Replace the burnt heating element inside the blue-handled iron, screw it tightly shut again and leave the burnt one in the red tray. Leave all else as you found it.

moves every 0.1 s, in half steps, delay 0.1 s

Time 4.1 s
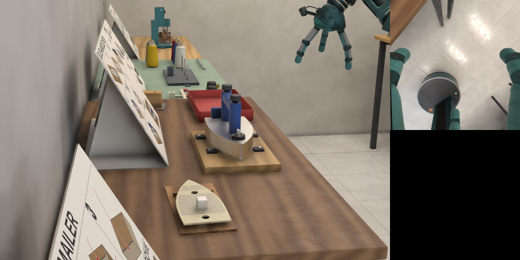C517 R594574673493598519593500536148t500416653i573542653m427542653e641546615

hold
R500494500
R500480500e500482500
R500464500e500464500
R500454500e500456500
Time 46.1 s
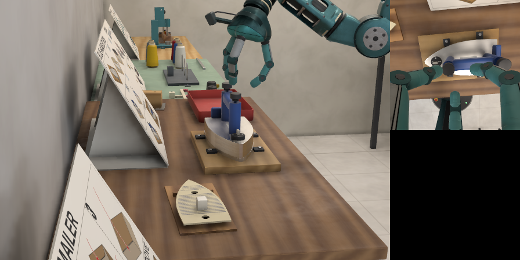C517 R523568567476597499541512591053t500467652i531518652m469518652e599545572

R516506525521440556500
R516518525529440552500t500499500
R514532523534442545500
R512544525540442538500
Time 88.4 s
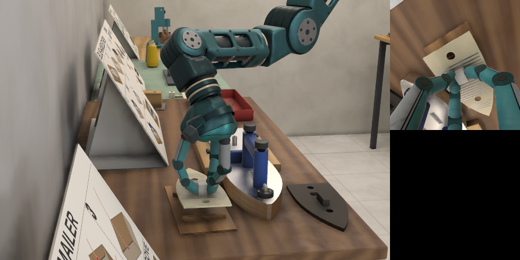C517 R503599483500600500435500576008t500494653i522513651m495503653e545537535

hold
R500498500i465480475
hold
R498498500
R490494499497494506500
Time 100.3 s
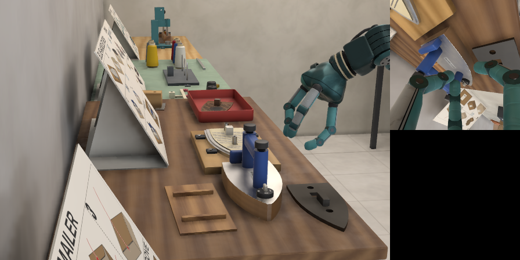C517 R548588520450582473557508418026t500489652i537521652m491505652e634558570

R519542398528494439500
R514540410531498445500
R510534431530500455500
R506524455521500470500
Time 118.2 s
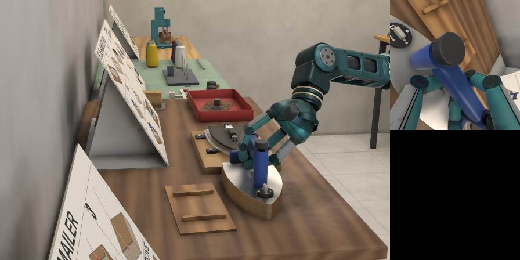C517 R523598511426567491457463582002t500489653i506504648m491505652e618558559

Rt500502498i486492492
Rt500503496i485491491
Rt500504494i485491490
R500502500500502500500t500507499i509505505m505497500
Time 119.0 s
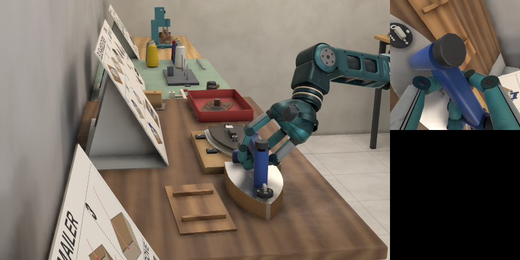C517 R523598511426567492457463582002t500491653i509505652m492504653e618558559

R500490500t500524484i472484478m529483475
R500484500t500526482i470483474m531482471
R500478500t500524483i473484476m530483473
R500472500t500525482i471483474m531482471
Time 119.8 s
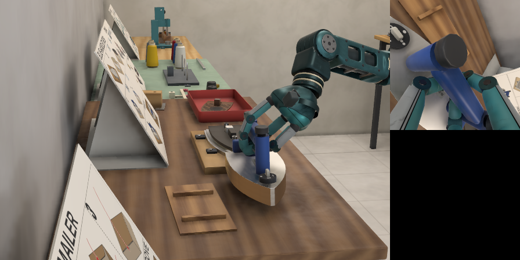C517 R523591511426567492457463582000t500494651i505503650m495503652e617557559

hold
hold
hold
R501490510
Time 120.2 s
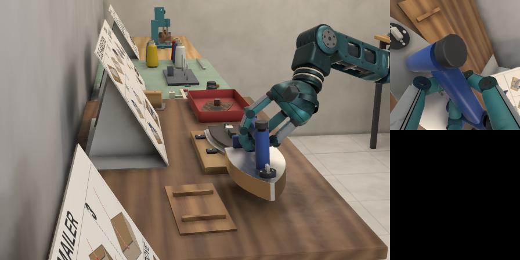C517 R523589511426567492457463582000t500494651i505503650m495503651e616557558

R500478520
R496462539500498498500
R491450557
R487444578
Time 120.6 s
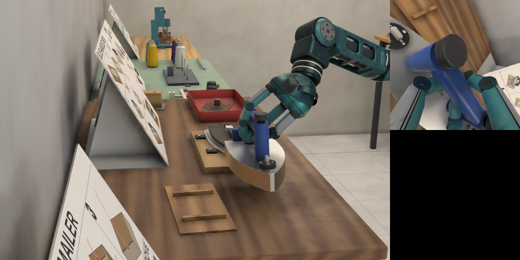C517 R523585516427567491457463582000t500494651i505503650m495503651e616557559

R487446592
R485454602500500500500
R486466606
R484482610500500502500
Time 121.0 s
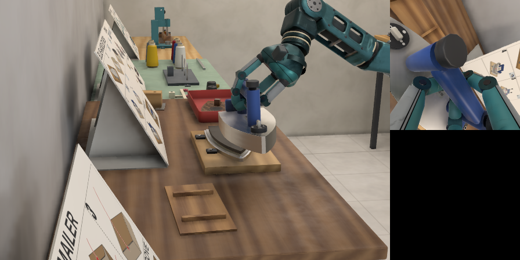C517 R520573535427567490456464582000t500494651i505503650m495503651e613557562

R484498612500500504500
R484518610502500504500
R485530602503500506500
R488536586501502506500
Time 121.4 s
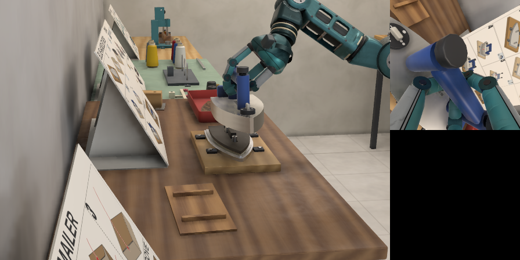C517 R516573559425565490456463582000t500494651i505503650m495503651e611557568

R492536567500502504500
R496528545502500504500
R498520524
R499510510502502500500
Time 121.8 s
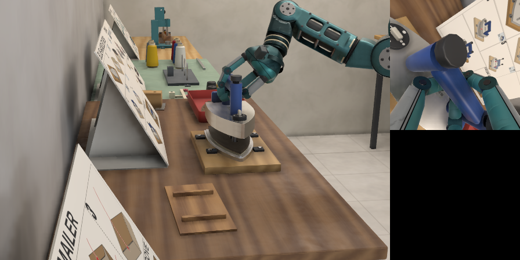C517 R514580575422562489457461582000t500494651i505503650m495503651e611556572

hold
hold
hold
R502500500
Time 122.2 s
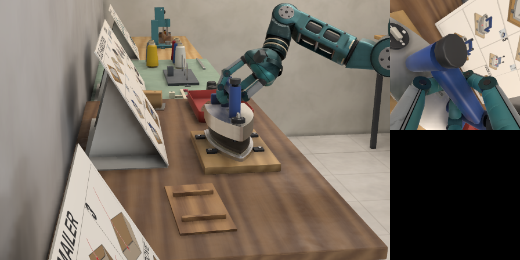C517 R514582576422562491458460582000t500494651i505503650m495503651e611556572

R502504500
R502510500
R502514500
R502520500
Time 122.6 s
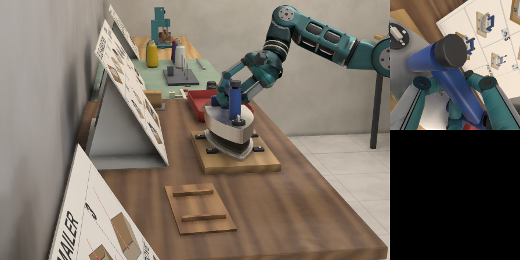C517 R514584576422562491458460582000t500494651i505503650m495503651e611556572

R500524500
R502522500
R502516500
R502514500
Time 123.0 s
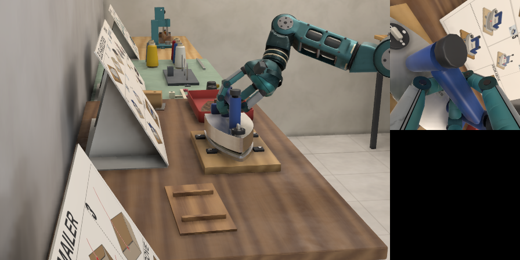C517 R514589576422562491458460582000t500494651i505503650m495503651e612557571

R500512500
R500508500
R500504500
hold
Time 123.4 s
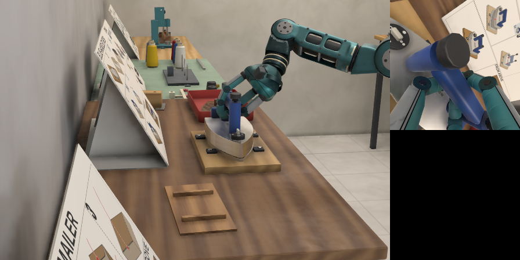C517 R514591576422562491458460582000t500494651i505503650m495503651e612557571

hold
Rt500514491i478487482m524486481
Rt500492502i509505500m493504503
Rt500490502i509505500m490506504
Rt500490502i510506499m489506504
R500502500t500499500i512507501m498501500
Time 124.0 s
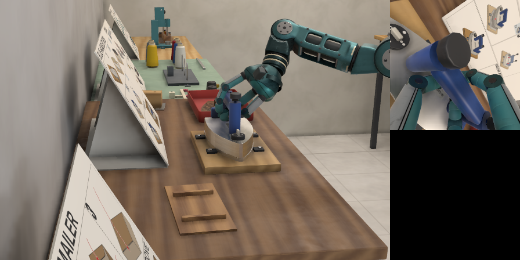C517 R514591576422562491458460582010t500486653i512507650m489507654e612557571

Rt500504499i515509502m504498498
Rt500505499i517510503
Rt500503500i518510503
Ri517510501m502499499
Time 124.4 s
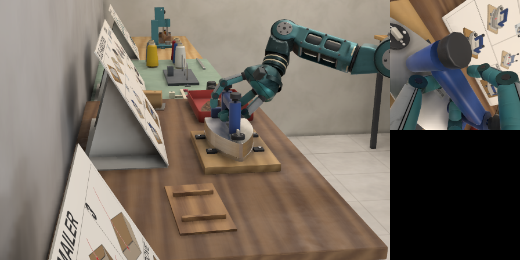C517 R514592576422562491458460582021t500489653i529517652m490506653e612557571

Rt500501500
hold
hold
R504502502
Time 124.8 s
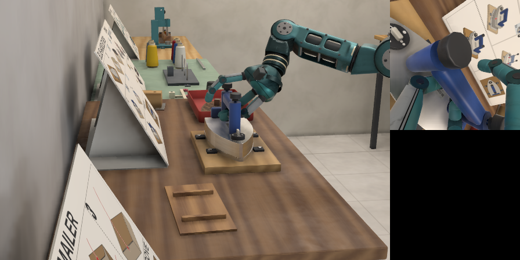C517 R514592576422562491458460582030t500490653i543525653m491505653e612557571

R508502501
R516502500
R522498502
R528486503
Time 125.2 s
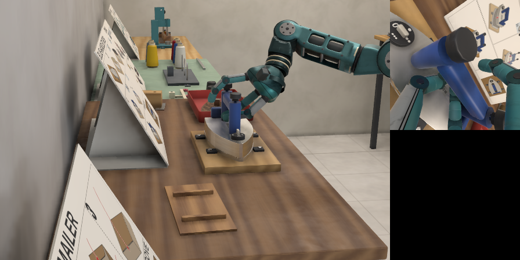C517 R517592576423563491458460582030t500490653i543525653m491505653e614557571

R535476505
R539472504
R537472505
R528478503
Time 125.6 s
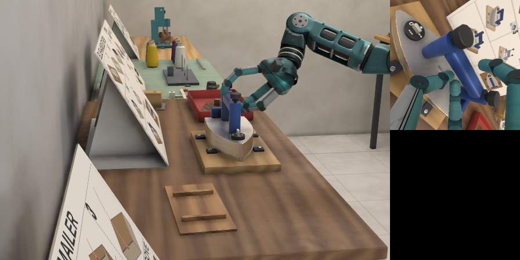C517 R525587577422562491458460582030t500490653i543525653m491505653e619558569

R518484502
R508492501
hold
R500500500
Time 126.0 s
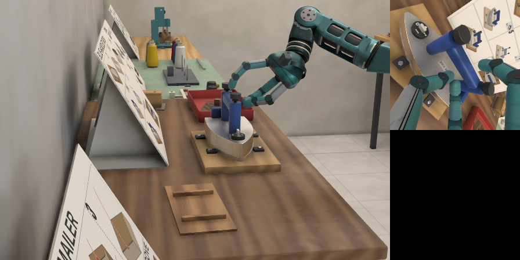C517 R528584578422562491458460582030t500490653i543525652m491505653e622558568

hold
R500498500498500500500t500489500i483490501m489506500
R498490498494506499500t500482500i481489500m484509500
R497478494487512495500t500479500i490494500m481511500
R495464490477522490500t500484500i500500499m486508500
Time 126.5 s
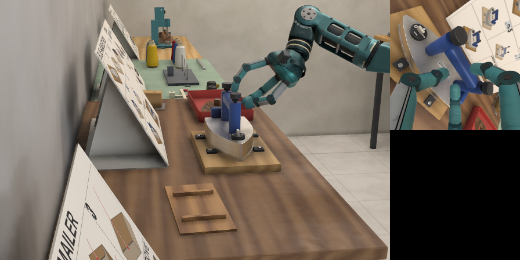C517 R528583577423563491460463584037t500476653i529517653m480511652e622558568

R493452485466532485500
R490446481458542480500
R488446479453548474500
R488452479457552468500
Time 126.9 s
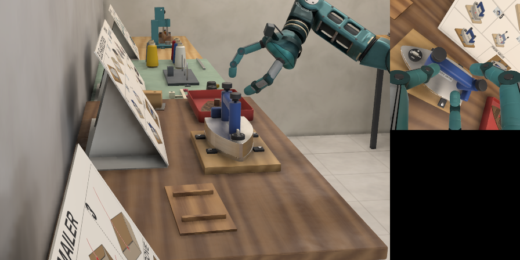C517 R526572574429570493483492598055t500464653i531518653m470518652e619558569

R488462479460554462500
R488472479464556457500
R488480479469556453500
R488488479477558448500
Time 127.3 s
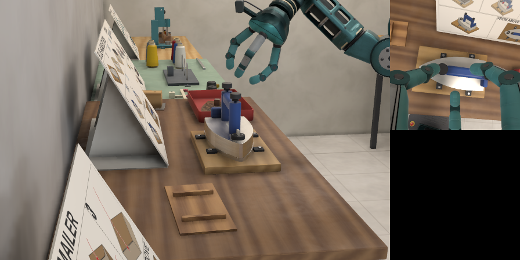C517 R524565569451587496526519595055t500464653i531518652m469518652e610556571

R486496479485560445500
R488502481491556449500
R491506485496548456500
R493508491497532468500
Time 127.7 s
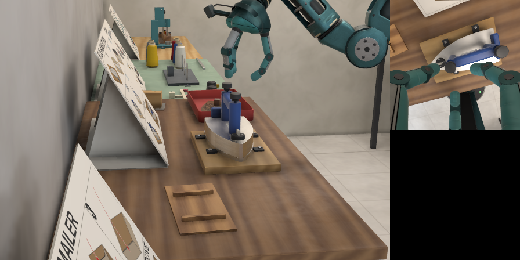C517 R522565565488599500569509572055t500464653i531518652m469518652e594551570

R497506494498518482500
R500502498501508492500
hold
hold
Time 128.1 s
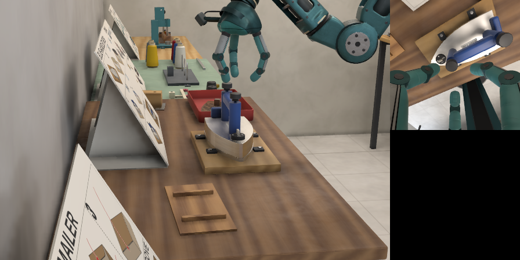C517 R522566564501600500578499563055t500464653i531518652m469518652e588548569

hold
R500510500
R502520502
R502532502
R504542504500502502500
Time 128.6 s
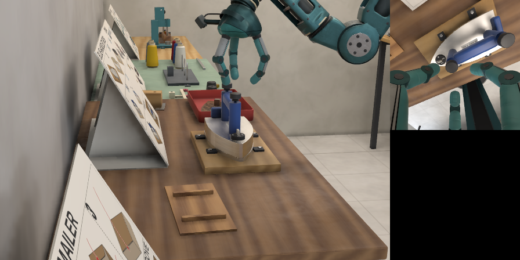C517 R522568564500600500578500563055t500464653i531518652m469518652e589548569

R507542505
R509532507
R511518507
R513508509
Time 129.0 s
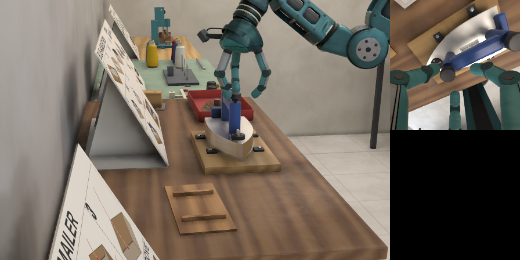C517 R523576565500600500578500562055t500464653i531518652m469518652e594551569

R511504509t500501499
R509502509t500504499
Rt500506499
Rt500508499
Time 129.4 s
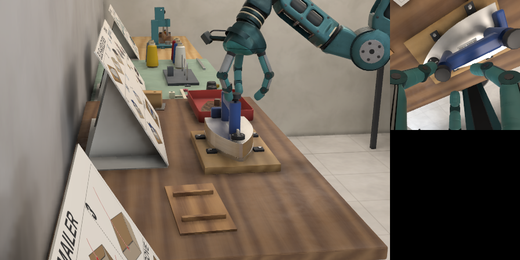C517 R525577567499600500578501562059t500459653i531518652m469518652e596552569

R504502504500500498500t500509499
Rt500510498
R505502506t500511498
R503502510t500512498
R501502516t500513498
R504502520t500513497
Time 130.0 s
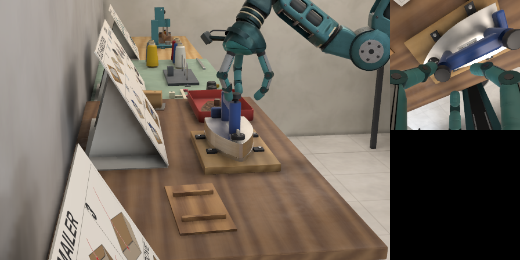C517 R524577567499600499578501562058t500459653i531518652m469518652e596552569

R506504522t500514497
R512504521t500515496
R518502518t500515496
R523502510t500515496
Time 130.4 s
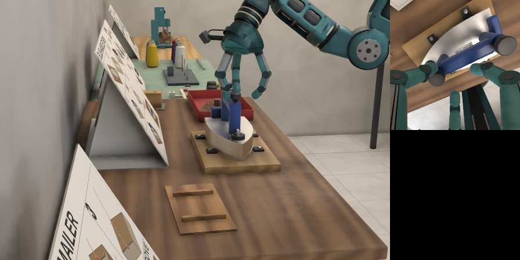C517 R524577570498600500579501562057t500461653i531518652m469518652e596552571

R524502502t500513497
R522500496t500506499
R518498494t500500501
R512500495t500493502
